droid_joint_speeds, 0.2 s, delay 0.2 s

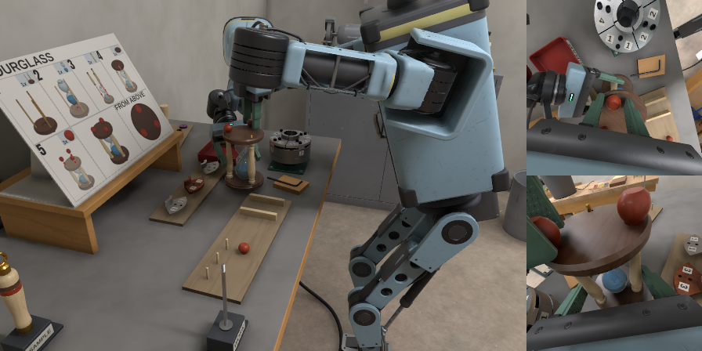R joints 89 8 -85 61 -46 70 -89, 457 104 71, -50 72 -48, 82 57 0, 88. L joints 122 27 -98 108 -81 84 125, 432 79 173, 1 -1 -100, -71 71 -1, 35. Torso joints 459. Base. Camera 198 1089 559, 17 -87 -47, -98 -20 1

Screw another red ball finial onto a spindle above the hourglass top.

[0.00, 0.00, 0.00, 0.00, 0.00, 0.00, 0.00, 0.27, 0.02, 0.00, -0.02, 0.00, 0.00, -0.02, 0.77, 0.87, -0.001, 0.000, 0.000, 0.00]
